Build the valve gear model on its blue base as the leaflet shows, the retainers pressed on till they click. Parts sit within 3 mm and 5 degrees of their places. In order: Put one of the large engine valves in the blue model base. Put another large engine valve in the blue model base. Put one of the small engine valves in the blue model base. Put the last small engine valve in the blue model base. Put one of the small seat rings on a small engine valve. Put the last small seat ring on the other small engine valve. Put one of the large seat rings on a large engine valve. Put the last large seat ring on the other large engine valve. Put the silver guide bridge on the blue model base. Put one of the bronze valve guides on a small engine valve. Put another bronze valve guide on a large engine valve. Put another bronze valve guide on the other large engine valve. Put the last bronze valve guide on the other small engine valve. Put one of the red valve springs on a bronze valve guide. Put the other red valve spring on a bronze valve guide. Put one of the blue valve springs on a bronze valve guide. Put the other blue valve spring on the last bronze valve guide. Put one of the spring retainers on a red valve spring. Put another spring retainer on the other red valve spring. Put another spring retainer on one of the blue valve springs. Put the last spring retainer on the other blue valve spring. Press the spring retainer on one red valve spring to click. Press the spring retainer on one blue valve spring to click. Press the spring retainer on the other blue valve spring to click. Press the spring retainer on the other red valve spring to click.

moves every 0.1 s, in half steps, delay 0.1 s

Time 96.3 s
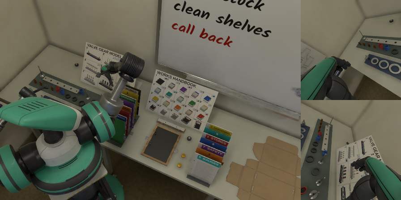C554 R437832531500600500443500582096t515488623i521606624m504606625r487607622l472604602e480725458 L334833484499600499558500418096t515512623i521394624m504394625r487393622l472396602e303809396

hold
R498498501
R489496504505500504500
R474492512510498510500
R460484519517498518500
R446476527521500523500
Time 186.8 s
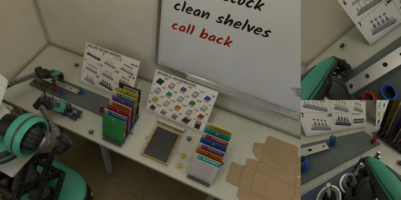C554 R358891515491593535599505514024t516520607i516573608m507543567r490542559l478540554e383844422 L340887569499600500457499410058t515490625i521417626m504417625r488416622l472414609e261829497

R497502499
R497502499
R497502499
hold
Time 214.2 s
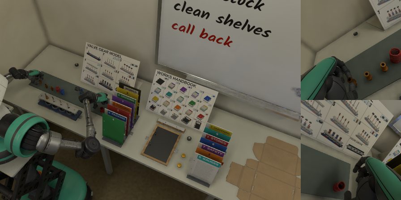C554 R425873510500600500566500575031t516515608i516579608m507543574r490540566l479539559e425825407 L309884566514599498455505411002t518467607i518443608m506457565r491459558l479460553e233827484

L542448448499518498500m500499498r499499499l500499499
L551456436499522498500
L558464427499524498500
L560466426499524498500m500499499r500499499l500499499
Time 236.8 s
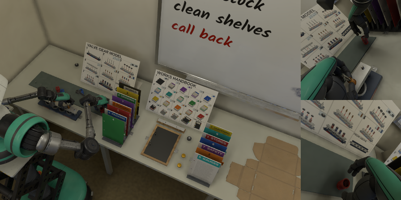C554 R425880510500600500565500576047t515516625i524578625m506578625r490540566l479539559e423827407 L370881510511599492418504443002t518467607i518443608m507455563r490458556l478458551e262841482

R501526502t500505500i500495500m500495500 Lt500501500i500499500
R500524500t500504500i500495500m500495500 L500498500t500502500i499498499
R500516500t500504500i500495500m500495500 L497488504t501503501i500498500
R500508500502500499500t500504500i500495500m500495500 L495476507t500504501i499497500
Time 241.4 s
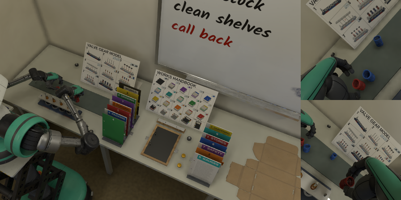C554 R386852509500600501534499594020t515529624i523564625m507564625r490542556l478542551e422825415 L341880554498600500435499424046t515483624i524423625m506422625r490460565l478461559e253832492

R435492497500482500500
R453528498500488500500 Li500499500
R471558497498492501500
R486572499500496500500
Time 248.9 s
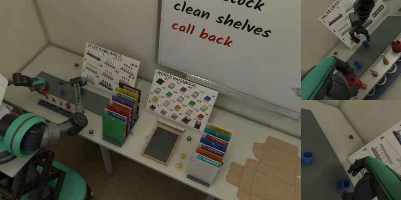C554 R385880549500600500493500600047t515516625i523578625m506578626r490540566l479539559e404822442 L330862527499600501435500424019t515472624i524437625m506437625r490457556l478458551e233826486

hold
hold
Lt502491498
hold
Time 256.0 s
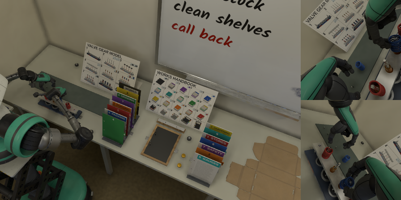C554 R358868515499600500493500600021t515527624i524563625m507563626r490542558l479541553e412830424 L332872543499600501417500444047t515485625i523422626m506423625r490459566l479461560e237825491

R501512497
R499510498
R500510500
R500510500t501507499i499498500
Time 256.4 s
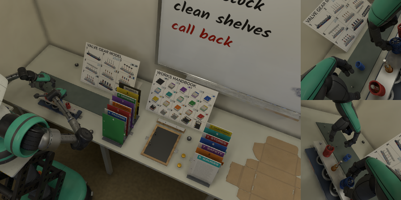C554 R358871515499600500493500600021t515527624i524563625m507563626r490542558l479541553e412831423 L332872543499600501417500444047t515485625i523422626m506423625r490459566l479461560e237825491

R500508500
hold
hold
hold
R500498500t500503499i500498499m500498499
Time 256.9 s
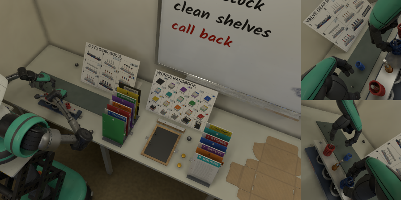C554 R358872515499600500493500600021t516528625i523564626m507563626r490542558l479541553e412831423 L332872543499600501417500444047t515485625i523422626m506423625r490459566l479461560e237825491

Rt499500500i500499500m500499500
Rt500499500i500501500m500501500
R500496500t500499500i500502500m500502500
R500486500t500498500i500503500m500503500 L511502503
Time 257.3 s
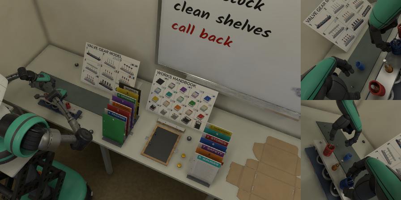C554 R358872515499600500493500600023t515526625i524564626m507564626r490542558l479541553e412831423 L332872543499600501417500444047t515485625i523422626m506423625r490459566l479461560e237825491

R501472497t500497500i500503500m500503500 L522508506
R506454494500502500500t500493500i500508500m500510500r500500502l500499502 L539516513
R513440491500504500500t500490500i500511500m500512500r500500503l500500503e517482507 L554522516
R525444479499508498500t500493500r500500504l500500503e525480496 L561524517
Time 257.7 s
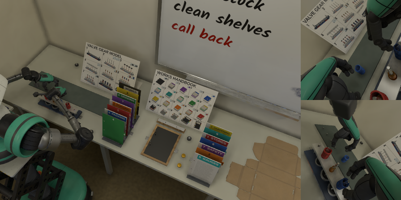C554 R359864514499600501494499600034t515521625i524570626m507571626r490542559l479540554e413830423 L338875545499600500417500444047t515485625i523422626m506423625r490459566l479461560e242827492

R540458469499512498500r500500503l500500503 L558524519
R553486455500514500500 L544518515
R563514445498518501500r500500502l500500502 L529512507
R572534440498520501500l500500501 L515504503
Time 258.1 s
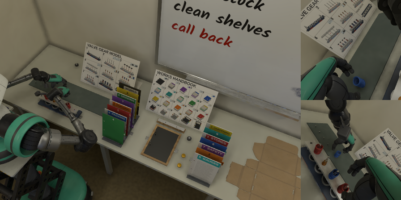C554 R368858506500600501503499600047t515516625i524578626m507578626r490542563l478540557e419827418 L349880548499600500417499444047t515485625i523422626m506422625r490459566l479461560e255831494

R574546439500520500500r500500502
R574552439499520498500r500499501l500499501
R572554440499520498500r500499501e529472420
R572554440500522500500r500499501
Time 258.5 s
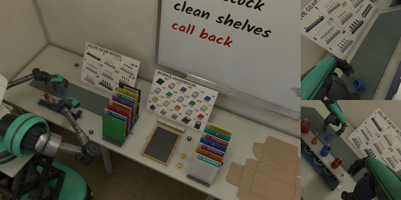C554 R384868493500600500519500598047t515516625i524578626m507578626r490541565l478540558e426824399 L350880549499600501417500444047t515485625i523422626m506422625r490459566l479461560e257831494

R572554440500522500500l501500501
R572552440498520501500l501500501
R570552441498520501500
R563548448499518498500
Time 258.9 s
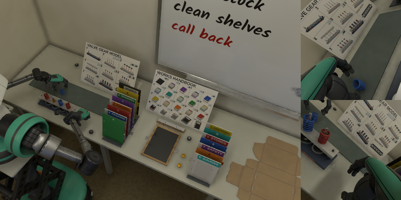C554 R400880480499600500534500594047t515516625i524578626m507578626r490541566l479539560e430817383 L350880549499600501417500444047t515485625i523422626m506422625r490459566l479461560e257831494

R553540455499514498500
R537528468500510500500
R523518480500508500500
R511508492
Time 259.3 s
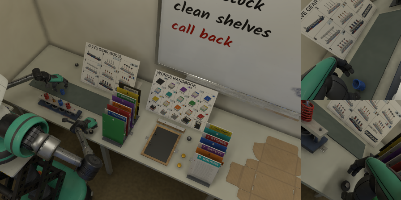C554 R410887471500600500543500590047t515516625i524578626m507578626r490541566l479539560e432810375 L350880549499600501417500444047t515485625i523422626m506422625r490459566l479461560e257831494

hold
hold
hold
L500510500t500494500i500505500m500505500
L498522501
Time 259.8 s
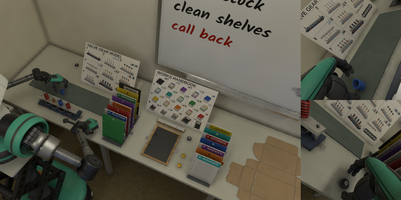C554 R411888470500600500544500590047t515516625i524578626m507578626r490541566l479539560e432810374 L350880549499600501417500444047t515485625i523422626m506423625r490459566l479461560e257831494

L498526501i500505500
L498524501t500495500i500505500m500505500
L500516500t500495500i500505500m500505500
L500508500t500495500i500505500
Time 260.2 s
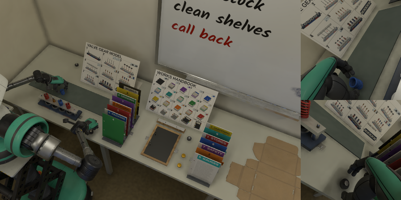C554 R410888470500600500544500590047t515516625i524578626m507578626r490541566l479539560e432810374 L350885549499600501417500444036t515479625i523428626m506428625r490459566l479461560e257832493

L500502500t500494500i500506500m500505500
Lt500494500i500506500m500505500
Lt500494500i500506500
Lt500499499i500501499m500505500
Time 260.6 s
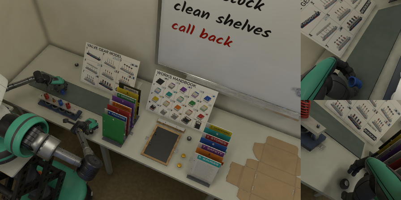C554 R410888470500600500544500590047t515516625i524578626m507578626r490541566l479539560e432810374 L350886549499600501417500444022t515472625i524435626m506435625r490459566l479461560e257832493

Lt500495498i500503499m500501499r500500499
Lt501490497i499504498m500503498r500500497l500500498
Lt501488497i499505499l501500497
Lt501490498r500500497
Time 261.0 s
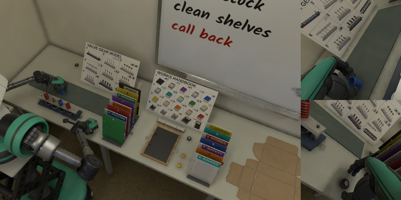C554 R410888470500600500544500590047t515516625i524578626m507578626r490541566l479539560e432810374 L350886549499600501417500444021t515471624i524436625m506435625r490459565l479461559e257832493

Lr500500497l501499497
Lr500500497
L500498500m500504499r500500497l500500498
L500488496r500500497l500500498
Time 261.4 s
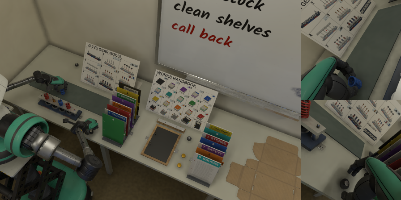C554 R410888470500600500544500590047t515516625i524578626m507578626r490541566l479539560e432810374 L350886549499600501417500444020t515471624i524435626m506435625r490460562l479460555e257832493

L497472490
L494450481r500499497l500499498
L492432468
L489418456
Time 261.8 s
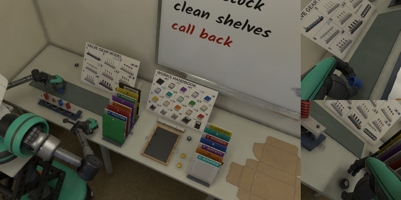C554 R410888470500600500544500590047t515516625i524578626m507578626r490541566l479539560e432810374 L349878546499600501417500444020t515471624i524435626m506435625r490459558l479460553e255832493

L487412448r499499498l500499499
L487408443497502499500
L487408443
L486420441e480482509
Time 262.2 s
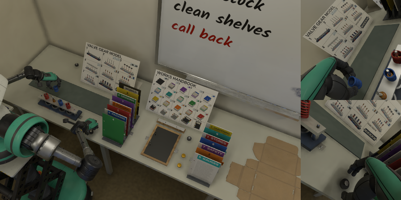C554 R410888470500600500544500590047t515516625i524578626m507578626r490541566l479539560e432810374 L346859535500600501417501444020t515471624i523435626m506435625r490458556l478459552e249829493

L485438444
L489478451
L492518461499500498500
L493554474
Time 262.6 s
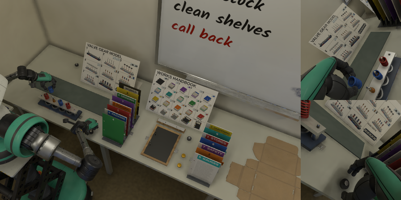C554 R410888470500600500544500590047t515516625i524578626m507578626r490541566l479539560e432810374 L344850524500600501417501444020t515471624i523435626m506435625r490458556l478459552e244826494

L496570489498500501500
L498560496
L502540499
L500520500
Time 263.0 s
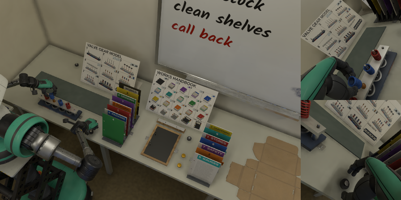C554 R410888470500600500544500590047t515516625i524578626m507578626r490541566l479539560e432810374 L343863521500600500417500444020t515471624i523435626m506435625r490458556l478459552e241829489

hold
hold
L500498500
hold
L500500500501500497500
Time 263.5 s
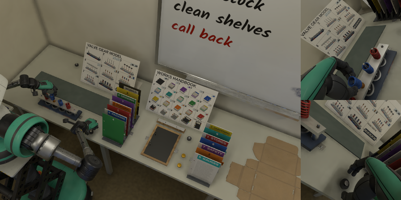C554 R410888470500600500544500590047t515516625i524578626m507578626r490541566l479539560e432810374 L343865521500600500417500444020t515471624i523435626m506435625r490458556l478459552e241830488

L501502502
L500506500
L500508500t502491498i499506498r500499499l500499499
L500510500
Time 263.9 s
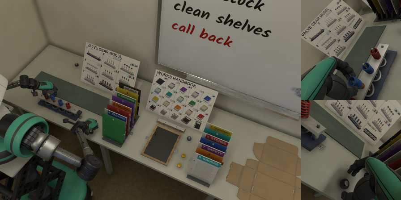C554 R410888470500600500544500590047t515516625i524578626m507578626r490541566l479539560e432810374 L343866521501600500417501444020t515471624i523435626m506435625r490458556l478459552e241830488

L500510500
L500512500
L500512500
L499510498
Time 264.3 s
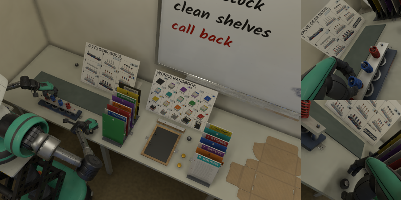C554 R410888470500600500544500590047t515516625i524578626m507578626r490541566l479539560e432810374 L343868521501600500417501444020t515471624i523436625m506436625r490457555l478458551e241830487

L499510498
L500512500
L500512500
L500510500
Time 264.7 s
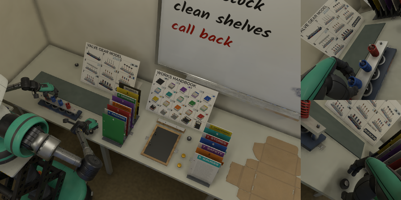C554 R410888470500600500544500590047t515516625i524578626m507578626r490541566l479539560e432810374 L343871521501600500417501444020t515471625i523436625m506436625r490457555l478458551e240831486

L500506500
hold
hold
R500510500t500506500i500495500m499494500 Lt501495499i500503499m500502499
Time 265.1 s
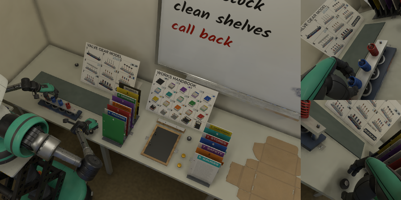C554 R410888470500600500544500590047t515516625i524578626m507578626r490541566l479539560e432810374 L343872521501600500417501444020t515471624i523436625m506436625r490457555l478458551e241831486

R502520499 L500498500t500499500i500501500m500501500
R500526500i500495500m500494500 Lt500501500i500499500m500499500
R500524500t500505500i500494500m500493500 L498498501t500502500i500498500m500498500
R500516500t500505500i500494500m500494500 L497490504t500502500i500498500m500497500
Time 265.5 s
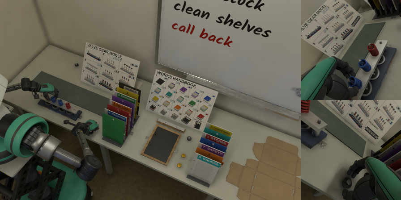C554 R411892470500600500544500590036t515521625i524572626m506572626r490541566l479539560e431812375 L343872521501600500417501444023t515473625i524435625m506435625r490457555l478458551e241831486

R500508500t500505500i500494500m500493499 L496480509t500503500i500497500m500497500
Rt500506500i500494500m500493500 L490464519t500507500i500492500m500492500r500501502l500501501
Rt500506500i500494500m500494500 L483456532t500507500r500502506l501503503
Rt500502500i500494500m500499500 L478456544r500501505l501502506
